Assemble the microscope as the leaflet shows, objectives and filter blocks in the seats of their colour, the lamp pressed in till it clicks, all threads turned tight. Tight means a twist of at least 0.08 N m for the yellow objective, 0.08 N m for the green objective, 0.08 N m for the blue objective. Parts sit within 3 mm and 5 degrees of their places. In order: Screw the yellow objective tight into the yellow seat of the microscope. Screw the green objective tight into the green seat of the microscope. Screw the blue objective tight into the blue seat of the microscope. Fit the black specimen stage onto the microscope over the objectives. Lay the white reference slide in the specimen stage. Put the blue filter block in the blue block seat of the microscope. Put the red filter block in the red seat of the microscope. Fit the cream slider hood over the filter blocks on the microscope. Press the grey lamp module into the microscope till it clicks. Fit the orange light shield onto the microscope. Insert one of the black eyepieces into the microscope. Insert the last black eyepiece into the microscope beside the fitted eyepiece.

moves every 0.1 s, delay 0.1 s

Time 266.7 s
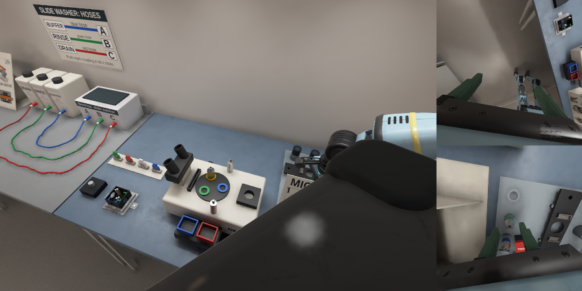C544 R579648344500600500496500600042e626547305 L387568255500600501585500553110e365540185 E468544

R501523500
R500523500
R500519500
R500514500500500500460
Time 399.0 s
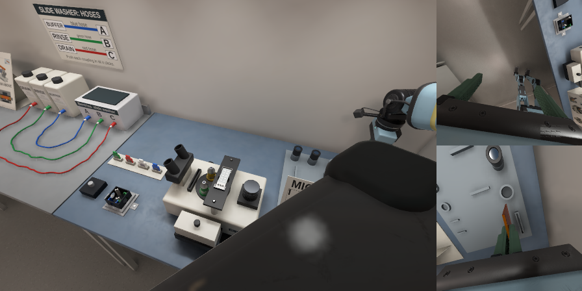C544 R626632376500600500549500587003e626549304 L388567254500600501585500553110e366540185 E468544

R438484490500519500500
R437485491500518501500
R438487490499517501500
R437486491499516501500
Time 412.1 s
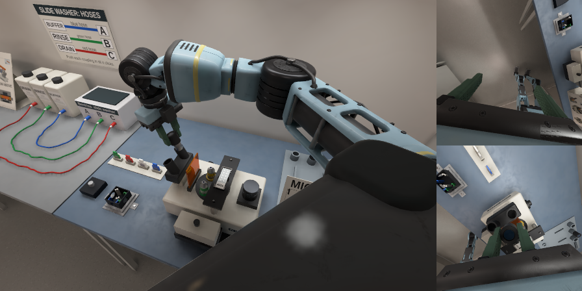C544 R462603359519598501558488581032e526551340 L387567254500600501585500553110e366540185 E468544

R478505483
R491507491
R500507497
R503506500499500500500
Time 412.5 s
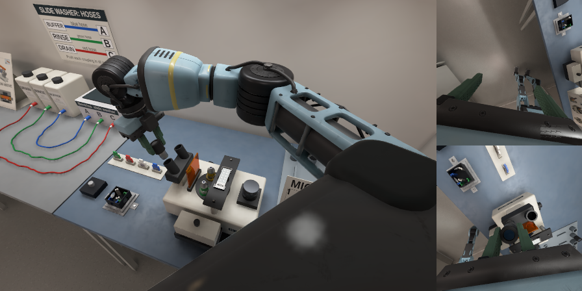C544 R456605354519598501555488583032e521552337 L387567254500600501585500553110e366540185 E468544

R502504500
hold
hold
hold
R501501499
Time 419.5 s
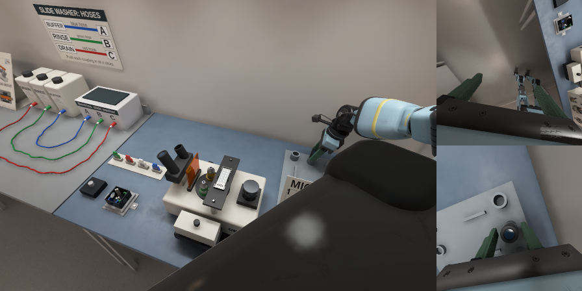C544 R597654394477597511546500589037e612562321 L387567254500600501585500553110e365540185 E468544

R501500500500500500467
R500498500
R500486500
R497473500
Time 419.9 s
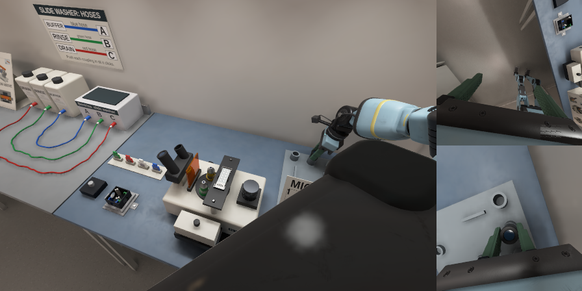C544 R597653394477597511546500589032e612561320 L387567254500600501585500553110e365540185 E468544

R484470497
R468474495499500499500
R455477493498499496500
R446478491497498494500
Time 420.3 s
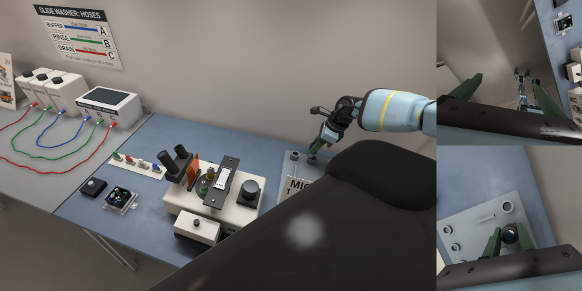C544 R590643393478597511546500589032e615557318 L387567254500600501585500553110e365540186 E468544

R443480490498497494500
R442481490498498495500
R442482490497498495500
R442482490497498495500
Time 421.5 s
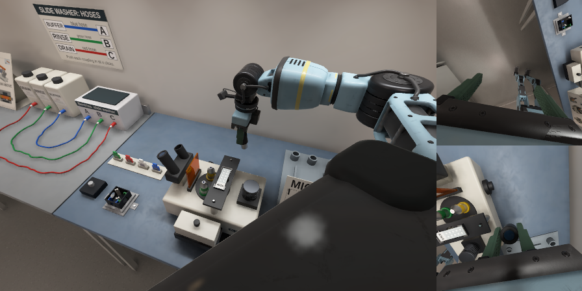C544 R513617379501600501538499593032e576556341 L387567254500600501585500553110e365540185 E468544

R442483490497499495500e442491511
R442482490498498496500
R443482490498498495500
R443483490498498495500
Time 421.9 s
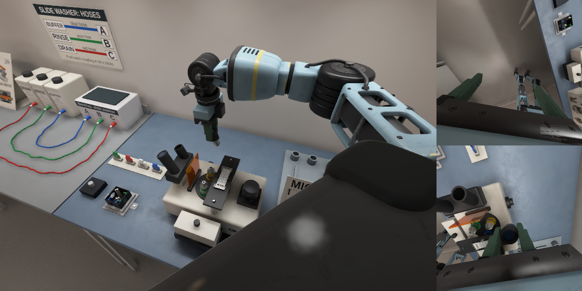C544 R488610375508600497536500593032e550553344 L387567254500600501585500553110e366540185 E468544

R445485490498498495500
R451488491498498495500
R462493492499499496500
R474499493
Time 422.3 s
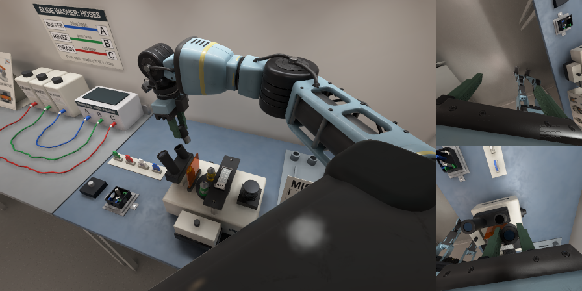C544 R466604371516598494533501594032e524550339 L387567254500600501585500553110e366540185 E468544

R488505496500500500500
R499507499
R503506500
R502503500
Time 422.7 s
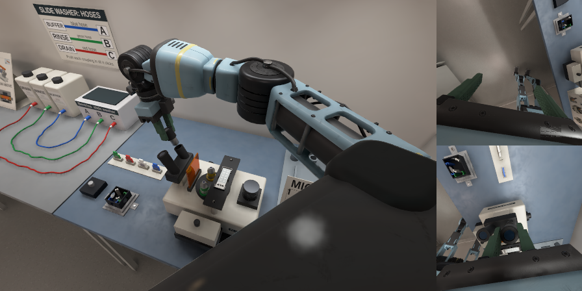C544 R462606369517598494533500594032e521551337 L387567254500600501585500553110e365540185 E468544

hold
hold
R500500500
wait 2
R501501498
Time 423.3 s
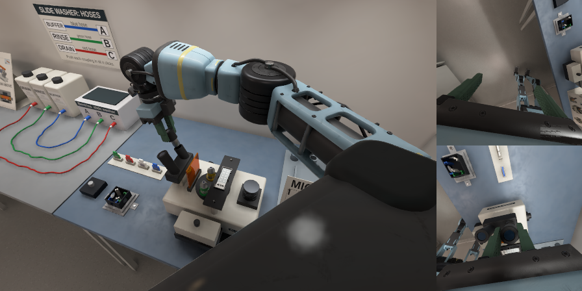C544 R462606369517598494533500594032e521551337 L387567254500600501585500553110e366540185 E468544

R502503497501500501500
R502504498
R502504499
R502505499
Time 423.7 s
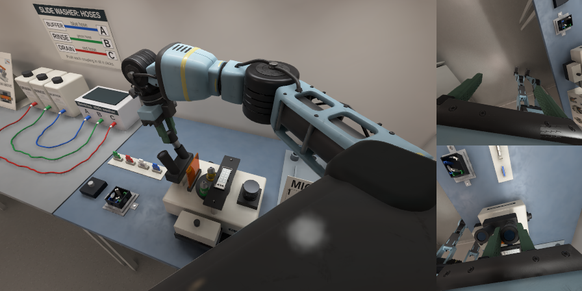C544 R462607368516599495533500594032e523552338 L387567254500600501585500553110e365540185 E468544

R503506499
R503505499
R502505499
R502505499
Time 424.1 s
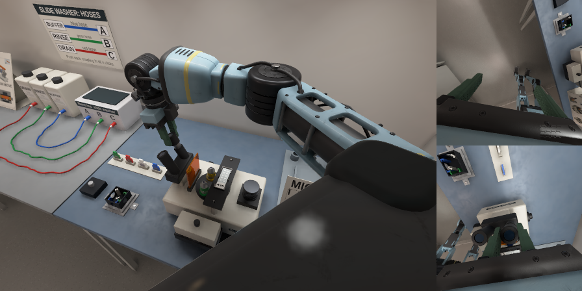C544 R464609368516599495533500594032e525553339 L387567254500600501585500553110e366540185 E468544

R502505499
R502504499
R503505499
R503505499
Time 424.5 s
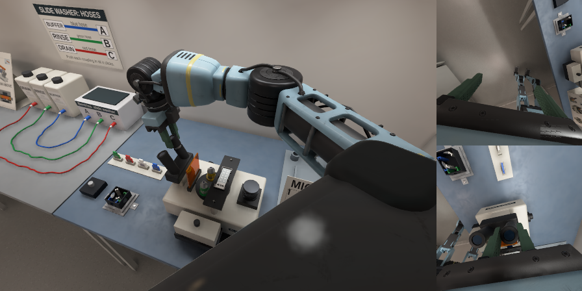C544 R464612367516599495533500594032e526554339 L387567254500600501585500553110e366540185 E468544

R502505499
hold
hold
R500501500499500500510
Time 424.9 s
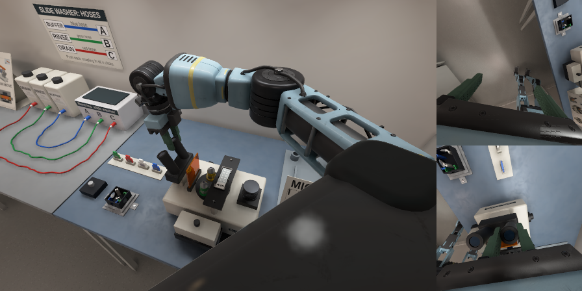C544 R465613367516599495533500594032e527555340 L387567254500600501585500553110e366540185 E468544

hold
hold
hold
R499498500
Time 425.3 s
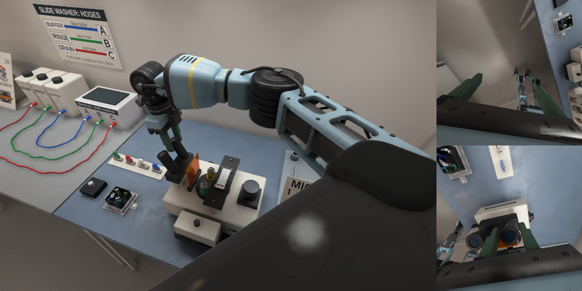C544 R465614367516599494533501594042e527555340 L387567254500600501585500553110e366540185 E468544

R496490501
R493480503501500500538
R497473502
R507471499
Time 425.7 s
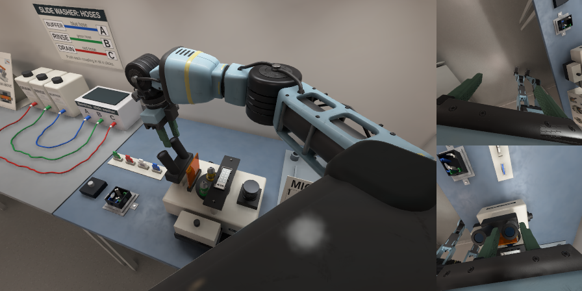C544 R464606368516599495533500594057e525552339 L387567254500600501585500553110e366540185 E468544

R527476494
R545481489499500500500
R555487486
R557489485
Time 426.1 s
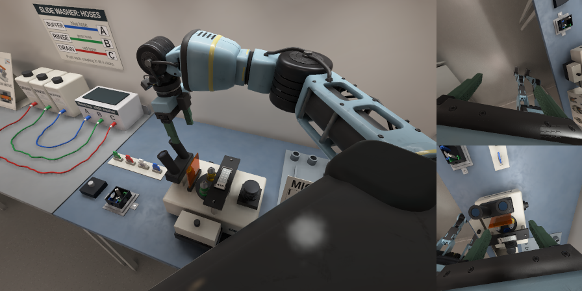C544 R480598364516599495533500594080e544548344 L387567254500600501585500553110e365540185 E468544

R553491485
R548491486
R538494489
R528496492
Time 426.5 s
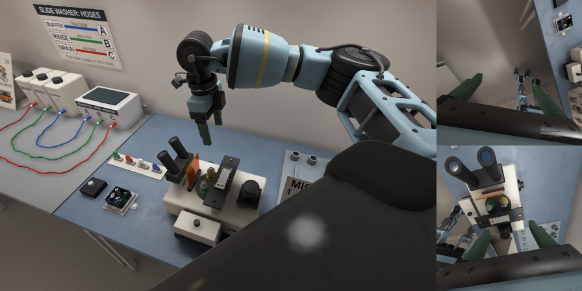C544 R500594358515599495533500594080e566547344 L387567254500600501585500553110e365540185 E468544

R517498496
R508498498
R503499499
hold
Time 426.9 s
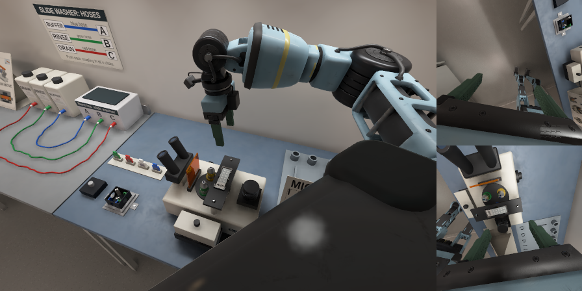C544 R505593357516599494533500594080e571547343 L387567254500600501585500553110e366540185 E468544

hold
hold
hold
hold
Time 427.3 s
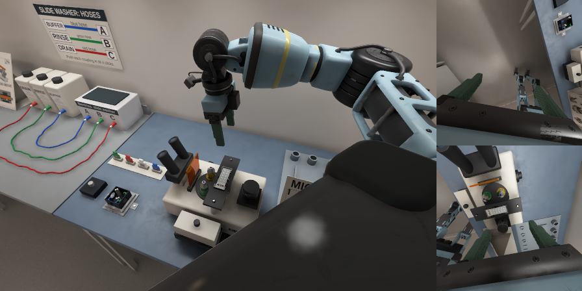C544 R505593357516599494533500594080e571547343 L387567254500600501585500553110e366540185 E468544

hold
hold
hold
hold
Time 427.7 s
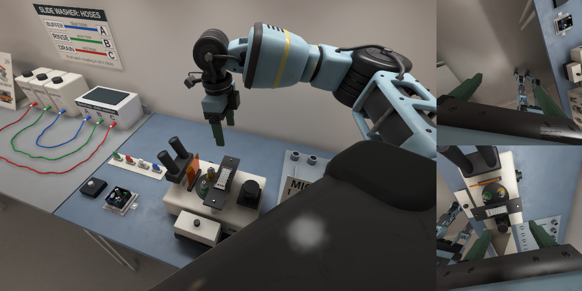C544 R505593357516599494533500594080e571547343 L387567254500600501585500553110e366540185 E468544

done
